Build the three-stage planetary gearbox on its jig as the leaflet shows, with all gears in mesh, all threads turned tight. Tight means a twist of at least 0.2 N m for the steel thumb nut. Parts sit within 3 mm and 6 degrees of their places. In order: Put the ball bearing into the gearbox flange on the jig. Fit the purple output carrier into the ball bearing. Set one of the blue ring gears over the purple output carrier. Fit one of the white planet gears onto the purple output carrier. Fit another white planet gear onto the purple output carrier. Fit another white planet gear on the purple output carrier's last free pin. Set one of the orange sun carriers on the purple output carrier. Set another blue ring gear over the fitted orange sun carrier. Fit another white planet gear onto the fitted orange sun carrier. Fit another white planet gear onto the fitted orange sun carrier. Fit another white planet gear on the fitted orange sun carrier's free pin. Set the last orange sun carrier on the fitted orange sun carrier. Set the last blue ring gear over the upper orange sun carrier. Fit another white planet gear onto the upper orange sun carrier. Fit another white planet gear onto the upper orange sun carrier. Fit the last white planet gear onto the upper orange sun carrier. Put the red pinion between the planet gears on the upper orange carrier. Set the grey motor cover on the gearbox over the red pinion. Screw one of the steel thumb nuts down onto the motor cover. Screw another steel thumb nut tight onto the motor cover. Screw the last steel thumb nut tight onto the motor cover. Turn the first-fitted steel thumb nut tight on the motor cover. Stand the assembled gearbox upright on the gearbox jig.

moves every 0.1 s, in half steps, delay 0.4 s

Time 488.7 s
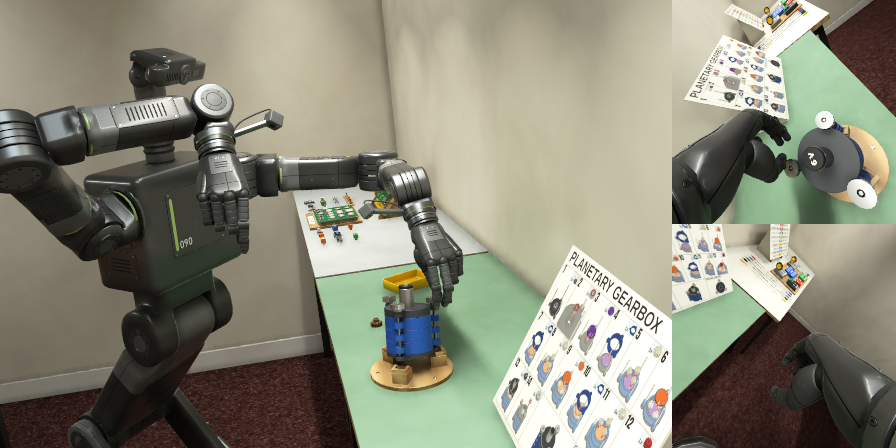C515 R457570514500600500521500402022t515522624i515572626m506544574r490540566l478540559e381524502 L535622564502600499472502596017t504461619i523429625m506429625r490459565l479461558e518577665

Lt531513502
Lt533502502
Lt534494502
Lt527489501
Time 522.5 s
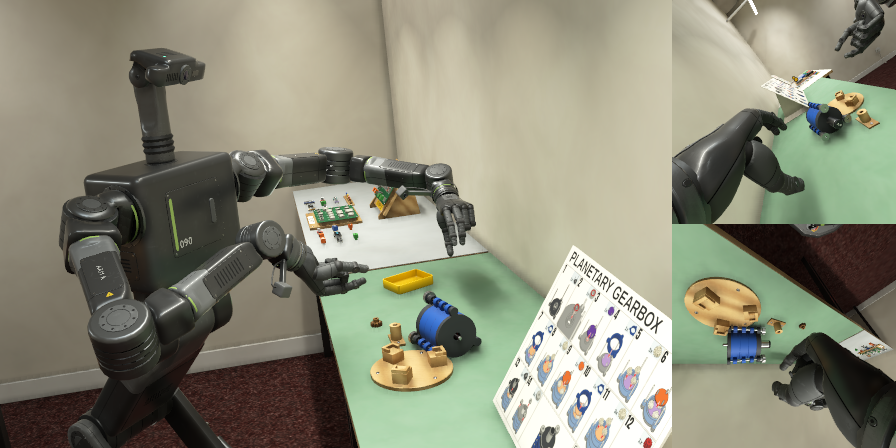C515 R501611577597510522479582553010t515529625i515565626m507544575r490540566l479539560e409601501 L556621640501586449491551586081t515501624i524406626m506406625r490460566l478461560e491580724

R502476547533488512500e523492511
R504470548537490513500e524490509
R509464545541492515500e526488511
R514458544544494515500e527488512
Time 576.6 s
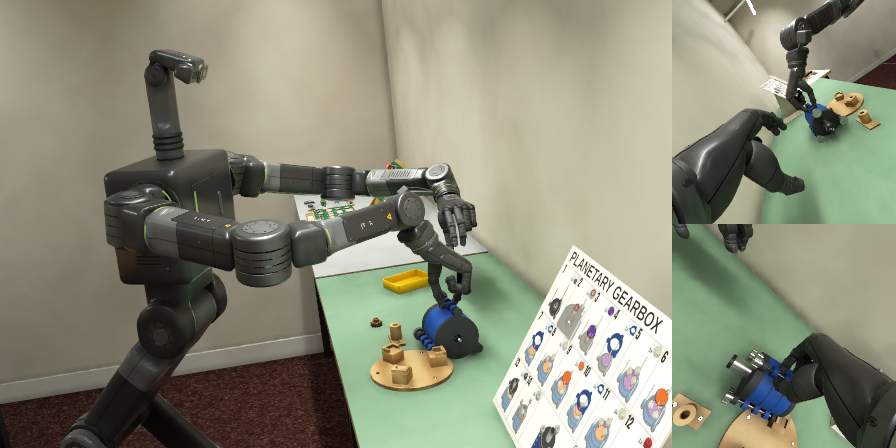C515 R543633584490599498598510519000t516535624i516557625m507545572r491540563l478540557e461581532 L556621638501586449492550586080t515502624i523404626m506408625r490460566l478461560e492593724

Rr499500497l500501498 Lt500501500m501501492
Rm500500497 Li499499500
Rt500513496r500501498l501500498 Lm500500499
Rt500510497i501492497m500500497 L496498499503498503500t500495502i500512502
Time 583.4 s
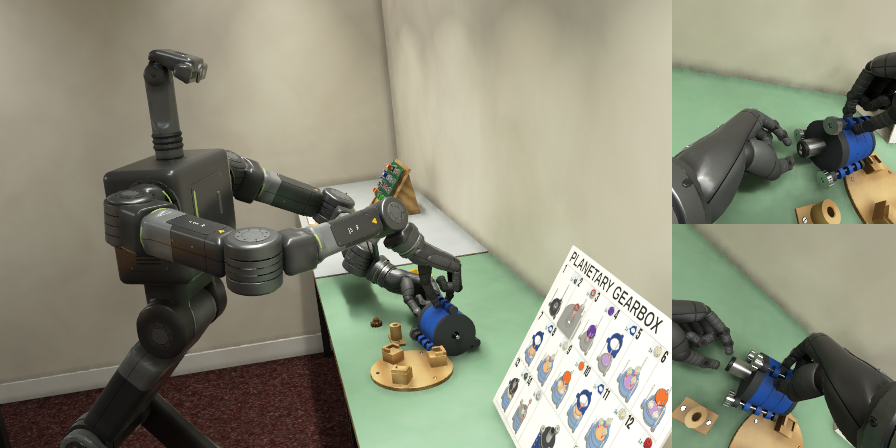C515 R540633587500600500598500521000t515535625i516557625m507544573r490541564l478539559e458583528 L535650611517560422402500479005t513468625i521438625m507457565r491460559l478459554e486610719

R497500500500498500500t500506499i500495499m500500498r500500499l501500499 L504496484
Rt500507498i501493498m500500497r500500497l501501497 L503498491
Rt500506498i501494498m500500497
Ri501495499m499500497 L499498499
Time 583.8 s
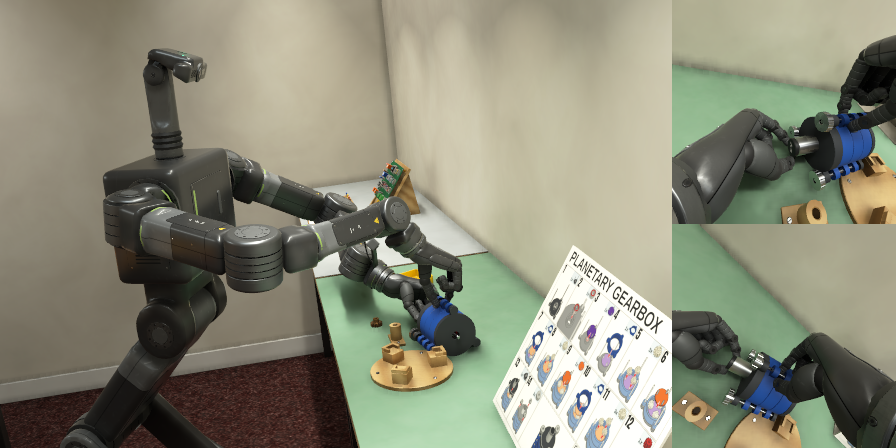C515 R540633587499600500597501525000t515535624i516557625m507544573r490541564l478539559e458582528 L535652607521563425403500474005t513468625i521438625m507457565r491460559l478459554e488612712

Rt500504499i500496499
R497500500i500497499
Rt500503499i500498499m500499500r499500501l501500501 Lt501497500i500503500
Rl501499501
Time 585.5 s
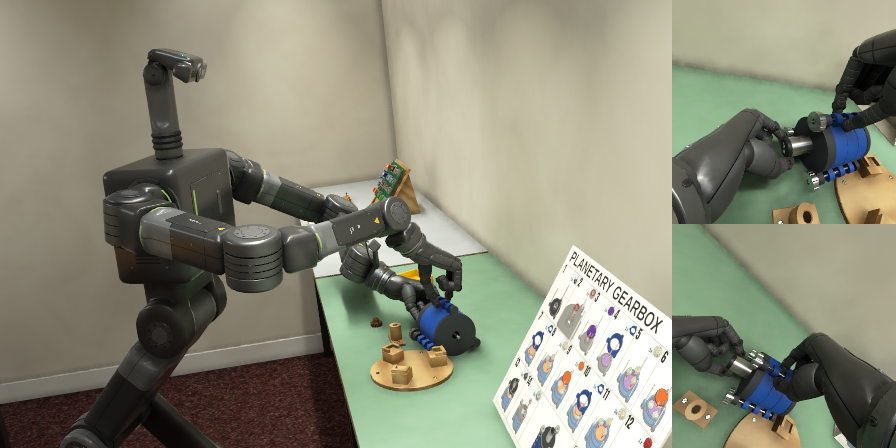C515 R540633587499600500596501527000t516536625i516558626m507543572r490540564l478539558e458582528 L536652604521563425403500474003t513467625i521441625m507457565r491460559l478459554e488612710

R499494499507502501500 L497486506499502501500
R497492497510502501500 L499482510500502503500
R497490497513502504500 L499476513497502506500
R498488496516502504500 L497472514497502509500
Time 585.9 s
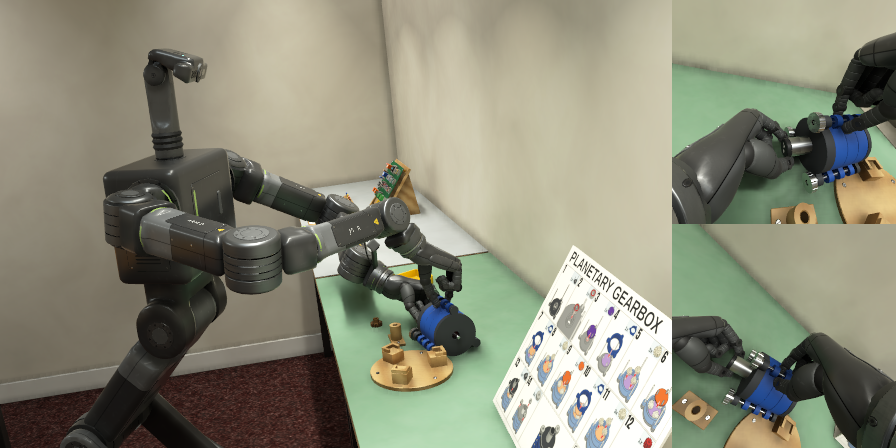C515 R540633587499600501596500527000t516536625i516558626m507544572r490540564l478539558e457582528 L536651604523563426404500470003t512467625i521441625m507457565r491460559l478459554e489612709

R500490497517502505500 L497472514496502510500
R500490497517500505500 L497472514497500511500
R498492496518500504500 L499472513497498511500
R498492496518502504500 L499470513497498511500
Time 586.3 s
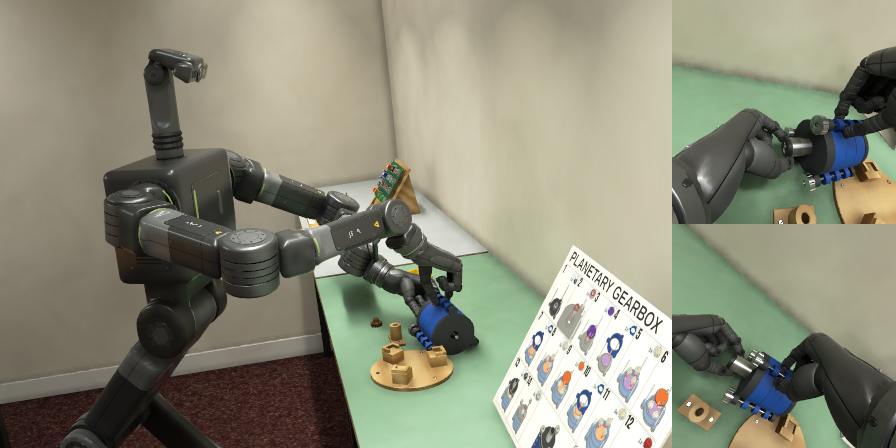C515 R540632587498600508597500526000t516536625i516558626m507544572r490540564l478539558e456583527 L536649606521563425404498471004t513467625i521440626m507457565r491460559l478459554e489610711

R498494496516502504500 L499474510497498509500
R500494497514502503500 L497476509497498509500
R499496499511502503500 L499480507
R499496499509500503500 L499484507e506486506
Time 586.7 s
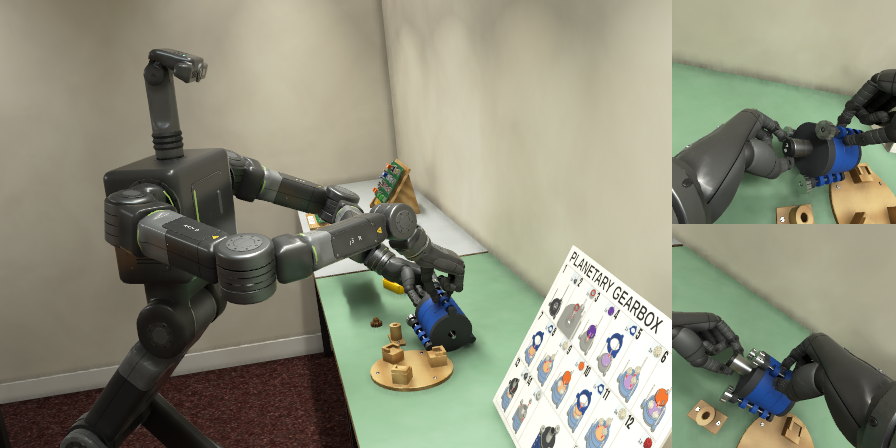C515 R540630587495597522597500525000t516536625i516558626m507544572r490540564l478539558e455585525 L535643609516563424405489471004t513467625i521439626m507457565r491460559l478459554e490606715

R497496500504500501500
hold
hold
R497498500
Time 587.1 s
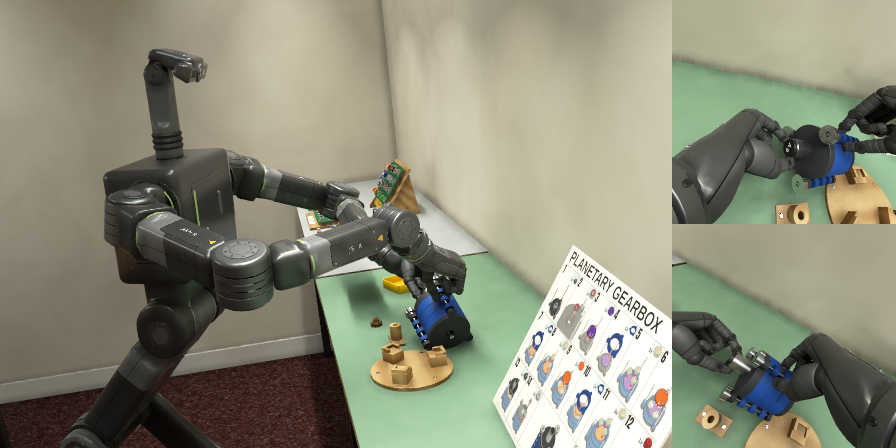C515 R540630586493595531597500523000t516535625i516558626m507544572r490540564l478539558e453587524 L536639610513563423406484470004t513467625i521439626m507457565r491460559l478459554e491604716

hold
Lt501496499i500504499
hold
hold
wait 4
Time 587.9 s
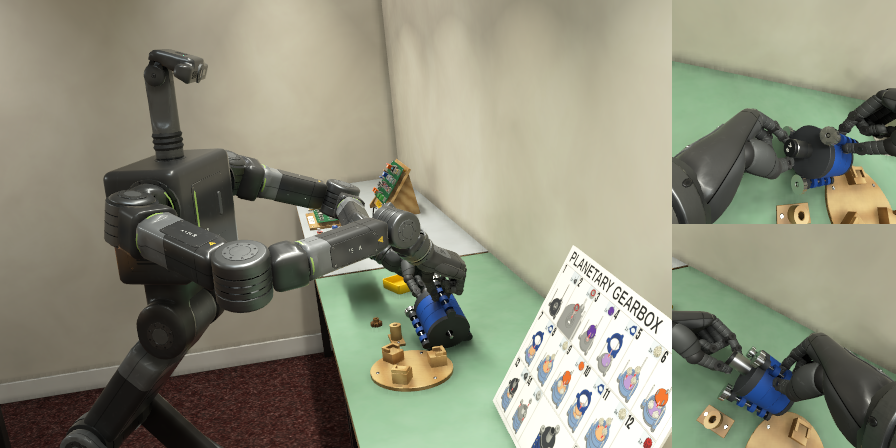C515 R540630586492594533597500523000t516535625i516558626m507544573r490540564l478539558e453588524 L536639610514563423406484470004t513467625i521439626m507457565r491460559l478459554e491603717

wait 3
Rt499510497i501489496
Rt501521492i504478491m500500498r500501498l501500498
Rt503533484i506467482m500500497r500500497
Rt504536481i508464479m499500497l501501498
Rt504536481m499500497r500500497l501501498
Rm499500497r500500497l501501498
Rr500500497l501501498
Rm500500497r500501497l501501498
Ri507465480l501501498
Rt503535482m500500497r500501498l500501498
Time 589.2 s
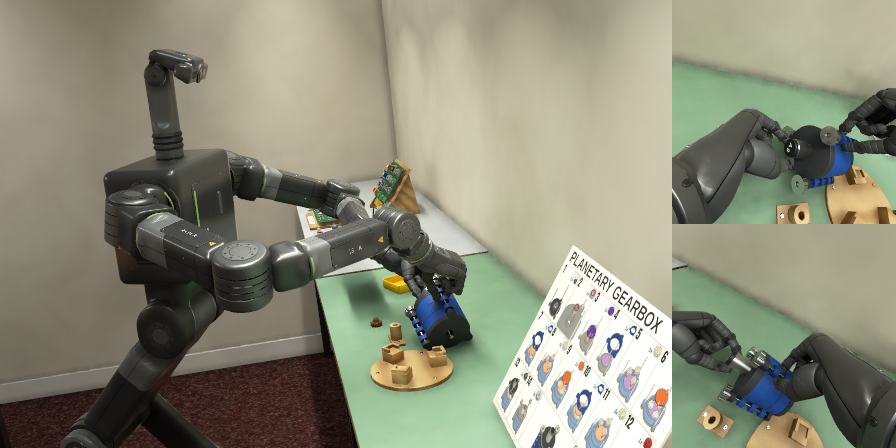C515 R540630586493594533597500523000t516537624i516556626m507544571r490540561l478540556e453588524 L536639610513563423406484470003t513467625i521439626m507457565r491460559l478459554e491603717

R497496500501500501500m499500497l500501498 L499492501
R497496500504500501500r499501499 L499490501
R499498499509500503500m499500497l501500499 L499484501500498497500
R499498499511500503500r499502499 L497480503
R497500500516500504500i507465479m500500497 L499478504500498497500
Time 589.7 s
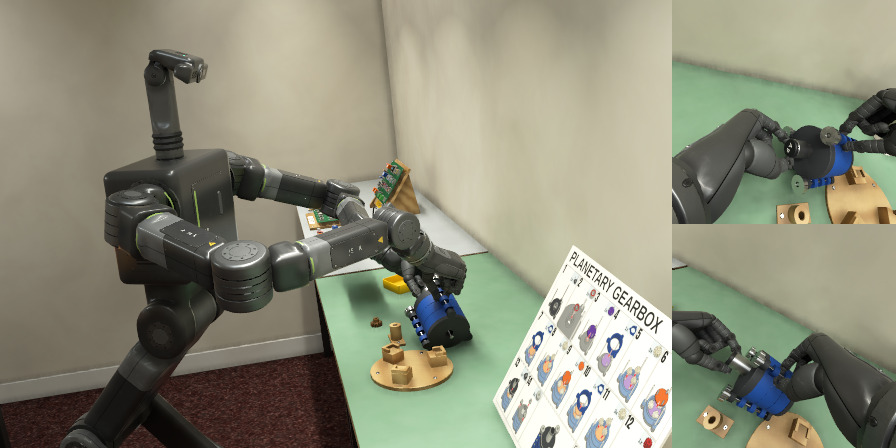C515 R540630586493594533597500523000t517538624i516555626m507545569r491541557l477542552e453588524 L535639610513563423406484470003t512467625i521440626m507457565r491460559l478459554e491603717

R497500500516500504500 L499476504
R497502500518500504500 L499476504500498497500
R499502499518500504500i507466480e494512500 L499476504501498496500
R497504500518500504500m500499498 L500476503
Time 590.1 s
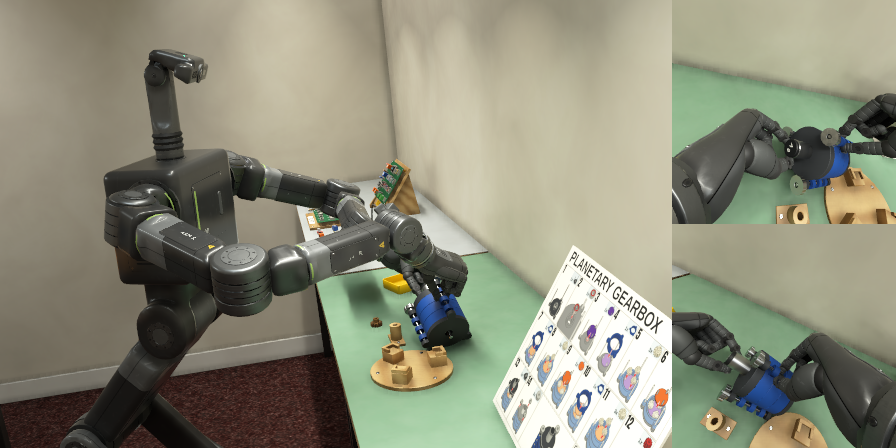C515 R540630586491592539598500522000t517538624i517555626m507546567r490541556l477542551e452589524 L536637611515563424406485469003t512467625i521439626m507457565r491460559l478459554e491602717

R497506497516502504500 L499478501500498497500
R496506499516502504500 L499480501500498497500
R497506497516502504500m499499498 L499482499501498496500
R499504499514500503500 L499484499
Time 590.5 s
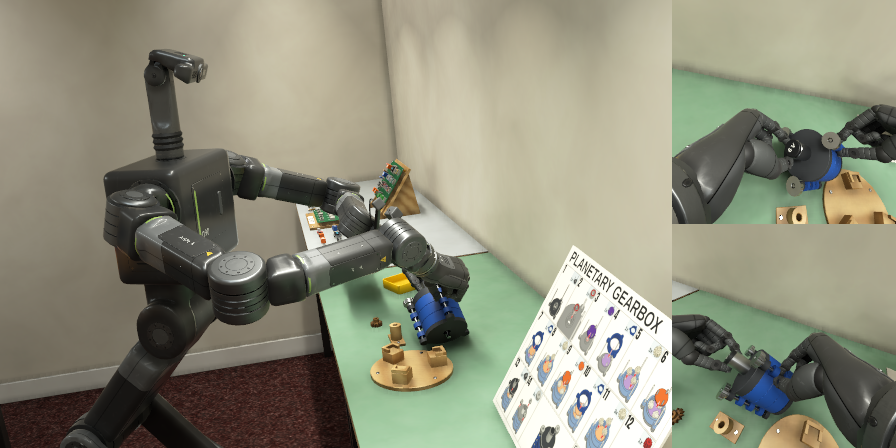C515 R540630586489585551598500522000t517538624i517554625m507546566r490542556l477542551e451592523 L536633612517563424406487468003t511467625i521439626m507457565r491460559l478459554e492601717

R499504501511500503500 L499486499500500497500
R499500501509500503500 L499486499
R497496503507500501500 L499486499500500497500
R496494502506500500500 L499486499
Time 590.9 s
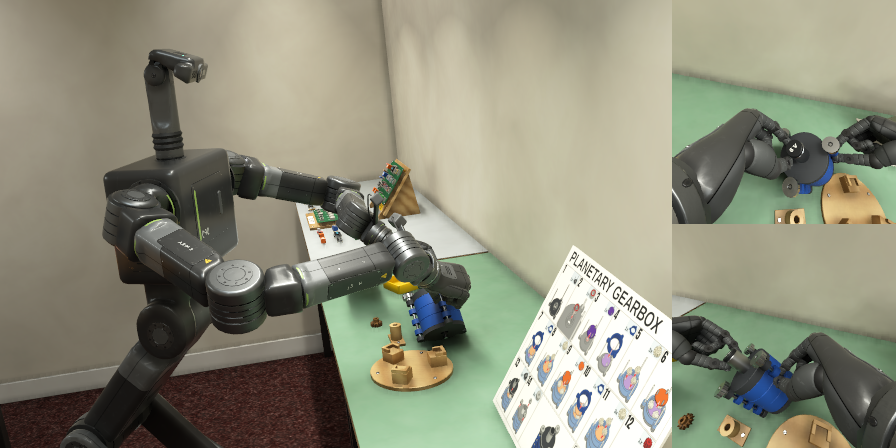C515 R540632586487578562598500520000t517538624i517554625m507546566r490542556l477542551e449596523 L536630612519563425406489467003t511467625i521439626m507457565r491460559l478459554e492600717

R496496502503500500500
L497492497
hold
hold
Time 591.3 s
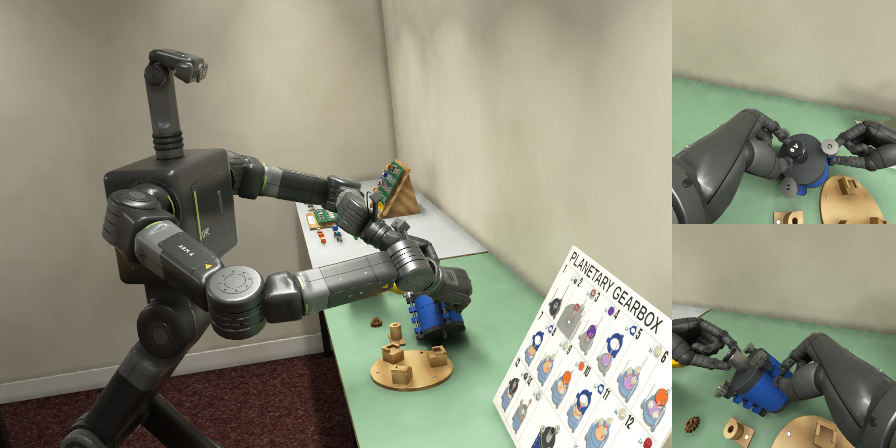C515 R540632586486573567598500520000t517538624i517554625m507546565r490542556l477542551e449599524 L536628611520563425406490466003t510467624i521439626m507457565r491460559l478459554e493599717

Rt504535482
hold
R497494503500500500500i507466480 L497494500
R497494503503500500500 L496492499
R499496501506500500500 L497488497500500497500e506490494
R499496501508500500500m500499498 L497484494
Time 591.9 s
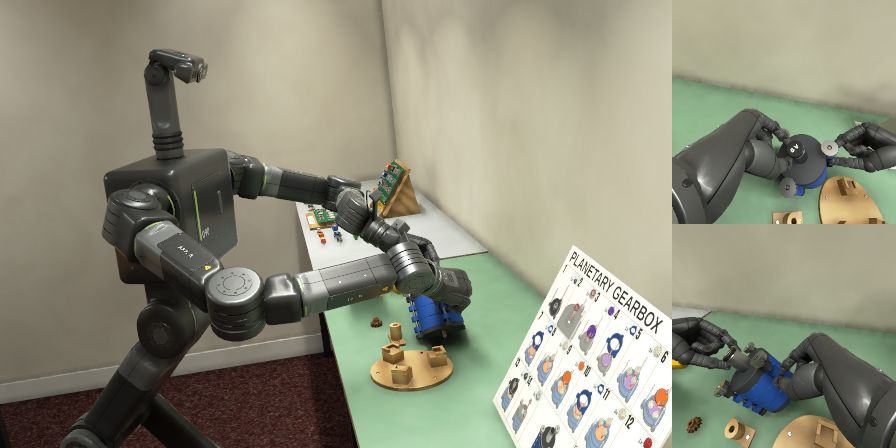C515 R540632586486572568598500520000t516539624i517554625m507546565r490542556l477542551e448599524 L536628611520563425406490466003t510466624i521439626m507457565r491460559l478459554e493599716

R499496501511500503500 L497480494500498497500
R499496501516500504500 L497476492500498497500
R497496503518500504500 L497474492501498496500
R497498503518498504500 L497472489501498496500
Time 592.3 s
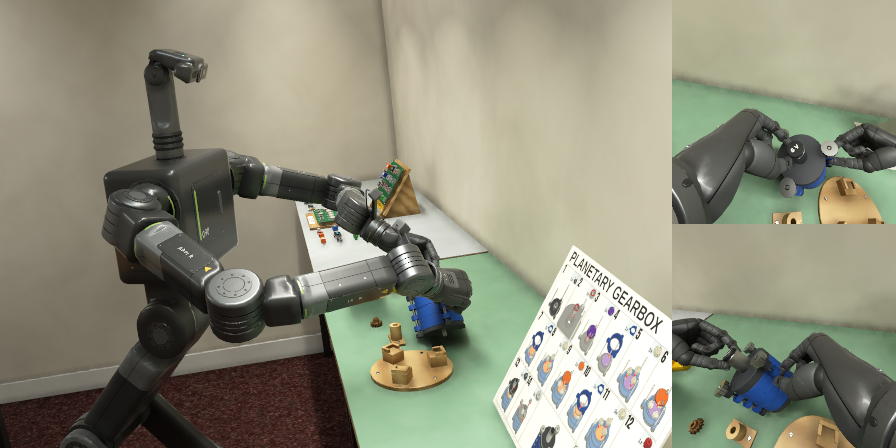C515 R540632586486570571598500520000t516539624i517554626m507546565r490542556l477542551e448600524 L536627611521563426406491466003t510466624i521439626m507457565r491460559l478459554e493598716

R496498502520498505500 L498470487500498494500
R494498500521500504500 L498470484500500494500
R493498499521502504500 L497472480500502494500t505497500i500505499
R491498497518504504500 L497474477500504494500
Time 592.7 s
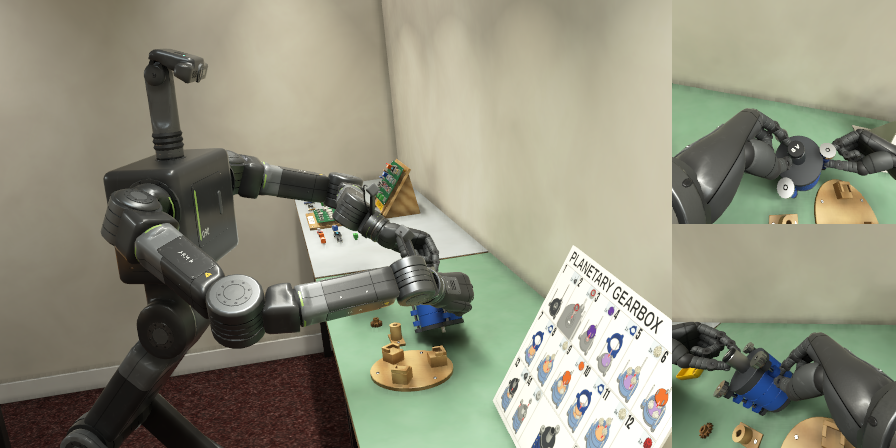C515 R541631585485560578598500519000t516539624i517554626m507546565r490542556l477542551e448603526 L536623610523564427407493465003t509466624i521439626m507457565r491460559l478459554e494597715

R487498493516504504500 L495476473500506494500
R483498489514506503500m499499498 L492480470501508496500e511488477
R478498485513510501500i507465479 L489484465500510497500e511488477
R474496481510512501500 L486486462500514497500
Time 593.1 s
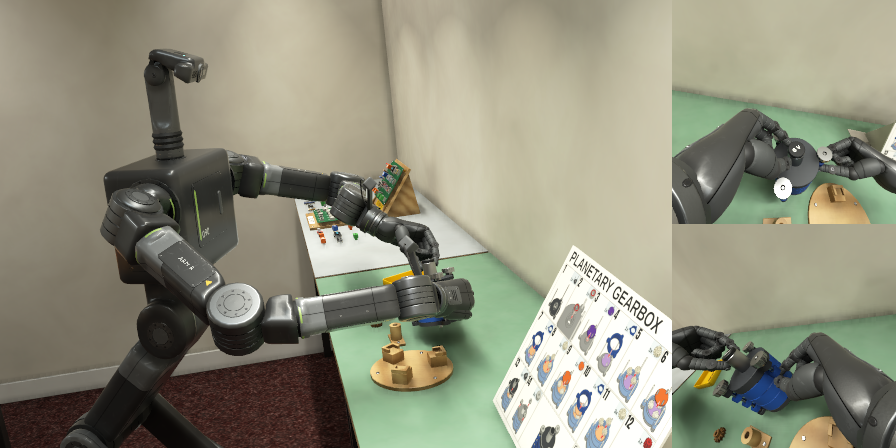C515 R540631584484547587598500519000t516539624i517554626m507546565r490543556l477542551e447608528 L536618607525563427406497465003t508466624i521438626m507457565r491460559l478459554e496596712

R470496474506514500500 L484490459500516497500
R467496471503516500500e448502461 L484492456499518499500
R464496465500518500500 L482496452499520499500
R460496461500520500500t505534482 L479496447499524499500
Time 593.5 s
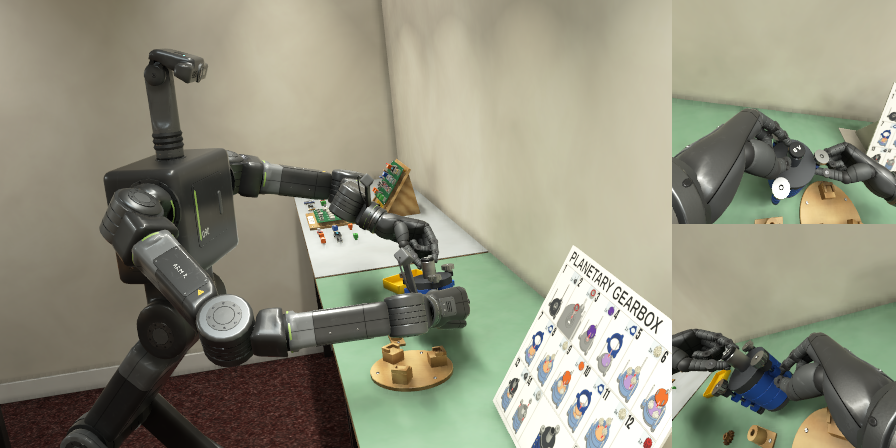C515 R538631580489536592599500512000t516539624i517554626m507546565r490543556l477542551e442612527 L535615602523564426405499470003t508466624i521438627m507457565r491460559l478459554e498594708

R457496458500522500500 L478496445499524499500e508494472
R457494458499524499500 L476496444499526499500e508492472
R457494458497524500500 L476496444497526500500e508492469
R457494458497522500500 L476498444499524501500
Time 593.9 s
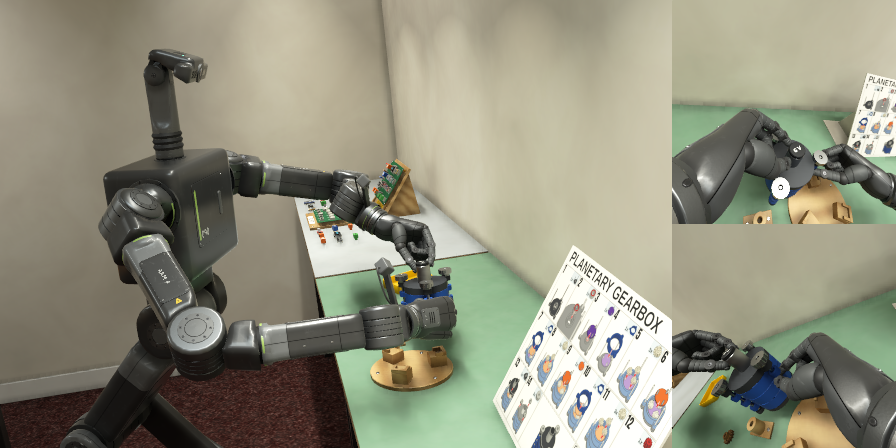C515 R532631572500534594600500500000t516539624i517554626m507546564r490543556l477542551e431613519 L532615593514564424402500482003t508466624i521438627m507457565r491460559l478459554e499593704

R460494461497520500500 L476498447499524501500
R461494465499520499500 L478498448500522500500
R467494471500518500500 L481498454499520499500
R473494477500514500500 L482498461497518500500
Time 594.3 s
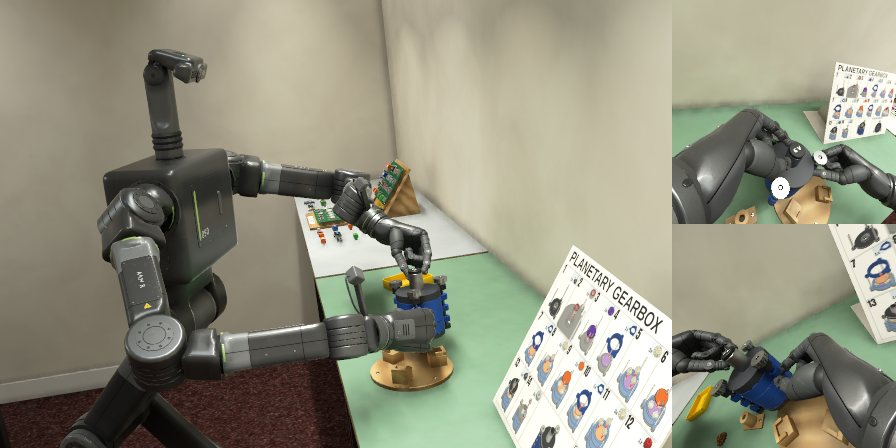C515 R525631563515533593599500484000t516539624i517554626m507546564r490543556l477542551e417612511 L529614584502563423400501497004t508466624i521438627m507457565r491460559l478459554e500592699

R477492483497512500500 L484498468499514501500
R483494489497508500500 L485498475499510501500e504490479
R487492496497506500500t506534482 L487498482499508499500
R492494500 L488498486499506499500
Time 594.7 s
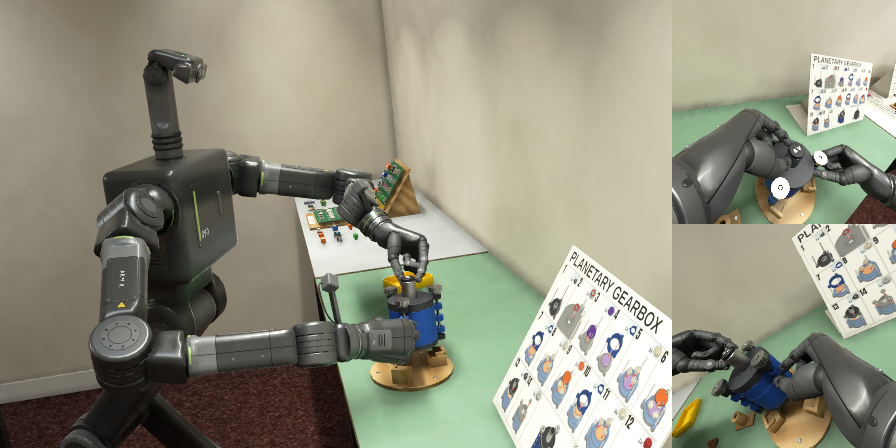C515 R518631554529533590595500469000t516539624i517554626m507546564r490543556l477542551e405608507 L525614573490564423401500513004t508466624i521438627m507457565r491460559l478459554e501591693

R494494503 L490498490499504501500
R497494506500500500500
hold
hold
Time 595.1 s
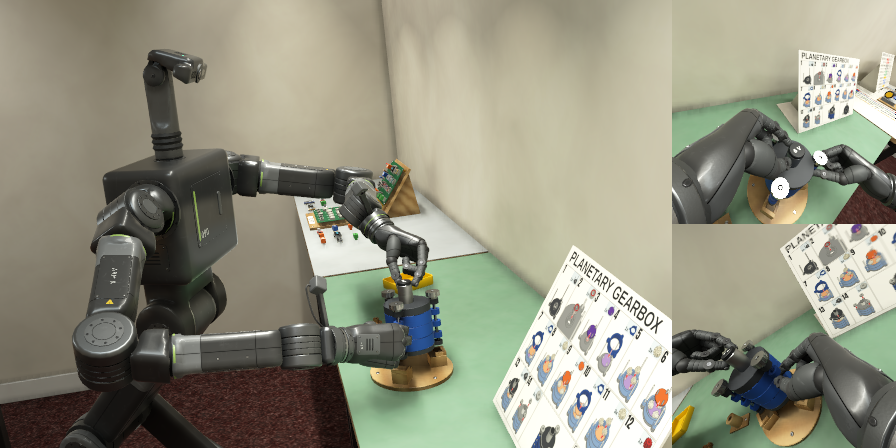C515 R515631550535534587593500463000t516539624i517554626m507546564r490543556l477542551e399605505 L523615569485564424402501520004t508467624i521438627m507457565r491460559l478459554e502589690

R500496508500498500500 L493500496500500500500
R500500508503498500500 L493502496503500500500
R500504508506496500500 L493504493507500501500
R500506508506496500500 L493504493507498501500
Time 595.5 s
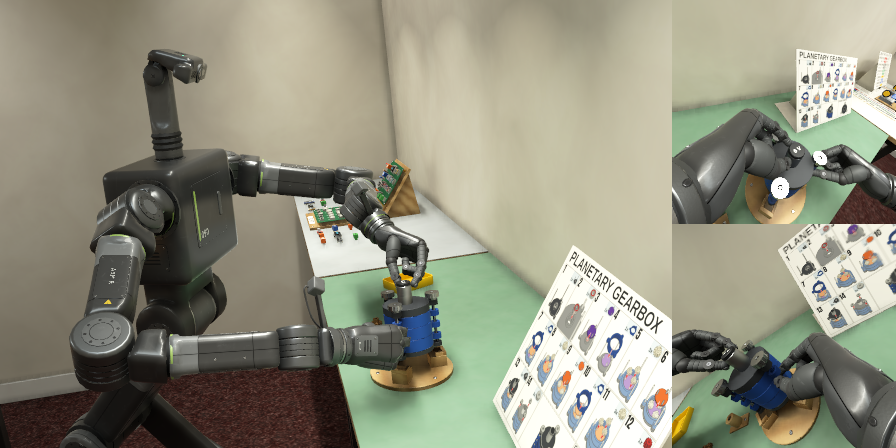C515 R514631549535533587593501462000t516539624i517554626m507546564r490543556l477542551e398605505 L523614568484563424402500520004t508467624i521438627m507457565r491460559l478459554e502589689

R500504508506496500500 L493504493507498501500
R500504511504498501500 L493504496
R500500511i507465479 L493502496504500501500
R499498510500498500500
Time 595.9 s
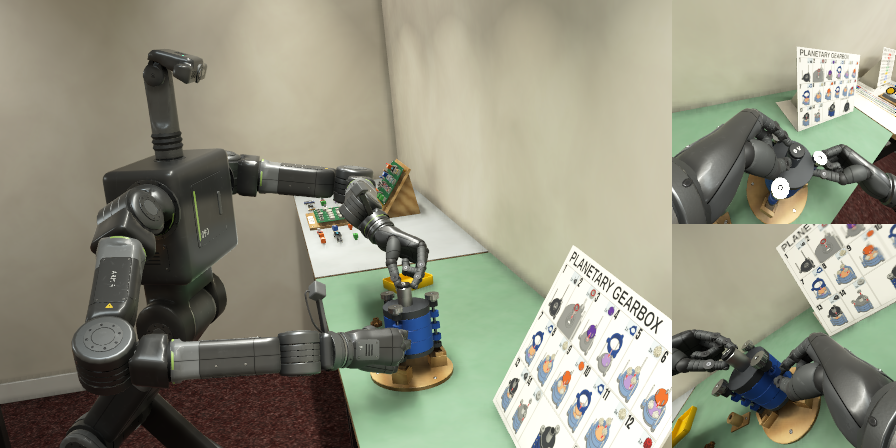C515 R514633549534530589593502464000t516539624i517554626m507546564r490543556l477542551e398608506 L523615568485566426402499520004t508467624i521438627m507457565r491460559l478459554e502588688

hold
hold
L493500499
hold
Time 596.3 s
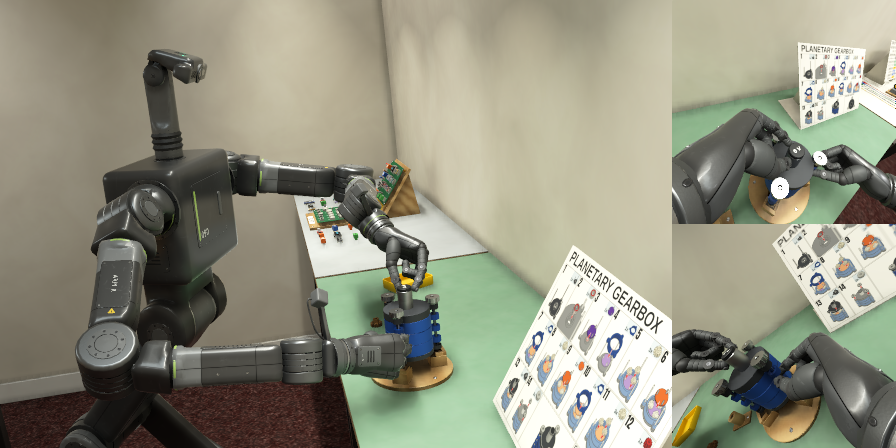C515 R515634549533527590593504464000t516539624i517554626m507546564r490543556l477542551e399611507 L523616567485569429402498518004t508467624i521438627m507457565r491460559l478459554e502587686

Rt507534482
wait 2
R500494508500498500500 L491500497
R499496510 L491502497500500500500
L491504497
R499498510 L491504497
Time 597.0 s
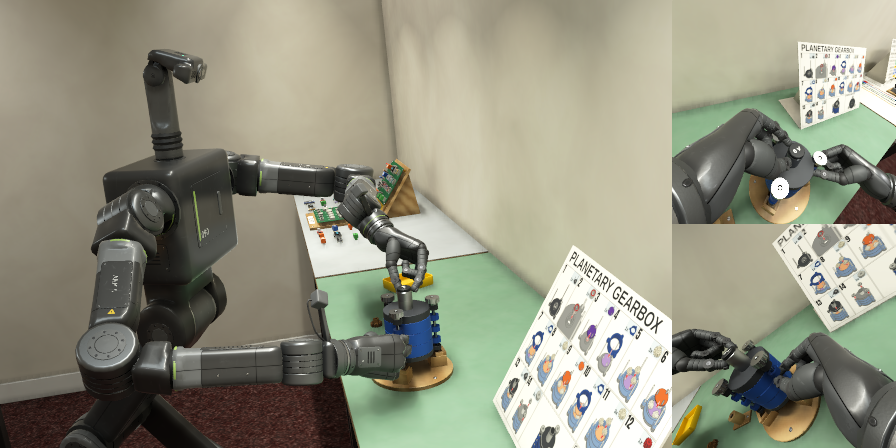C515 R514635549533527590593503465000t516539624i517554626m507546564r490543556l477542551e398611508 L522616567485569429402498518004t508467624i521438627m507457565r491460559l478459554e502587686

R502498510 L491506497499500501500
R502500510 L493508496
R500500508 L493508496
R500500508 L491508497
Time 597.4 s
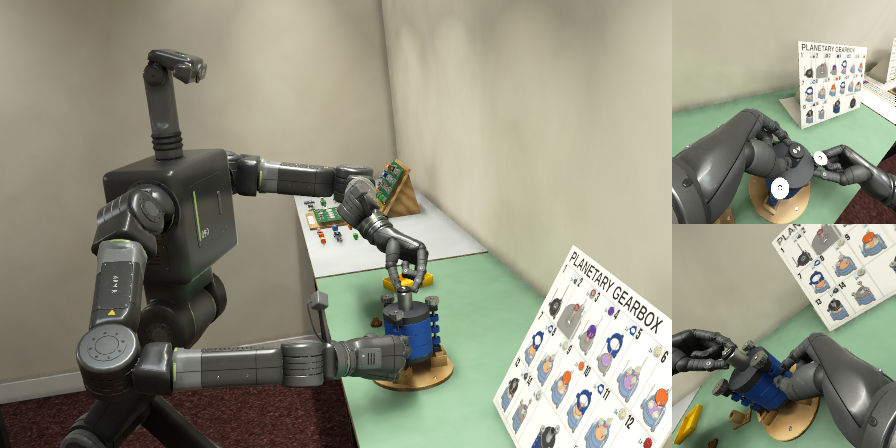C515 R514635549533527591594504465000t516539624i517554626m507546564r490543556l477542551e399612508 L522617567486569429402498518004t508467624i521438627m507457565r491460559l478459554e502587685

R499498510 L491506497
R499496510 L491504497
hold
hold
